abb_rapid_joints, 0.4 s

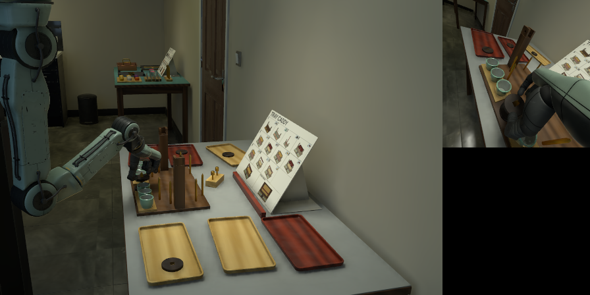R joints -53 -10 128 12 -82 -1, 262 367 61, -15 9 -99, 50 87 1, 31, tips 22 22 132, 22 90 133, 8 54 76, -13 52 68. Torso joints 645. Base. Camera 652 -1051 648, -7 95 -31, 100 8 2
MoveAbsJ [-53.4,-9.6,128.4,12.0,-82.1,-1.1], vmax, fine, tool0;
g_MoveTo 30.5;
Set_thumb [21.8,22.4,131.6];
Set_index [21.8,90.2,132.6];
Set_middle [8.0,53.8,76.0];
Set_ring [-13.5,51.6,67.5];
Set_torso [645.1];
Set_base [0.0,0.0,0.0];

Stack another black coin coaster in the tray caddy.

MoveAbsJ [-53.4,-11.5,124.3,12.2,-76.2,-2.4], vmax, fine, tool0;
g_MoveTo 15.3;
Set_thumb [20.8,27.4,129.6];
Set_index [22.4,85.2,131.5];
Set_middle [8.0,53.8,75.9];
Set_ring [-13.5,51.7,67.5];
Set_base [0.1,0.0,0.0];
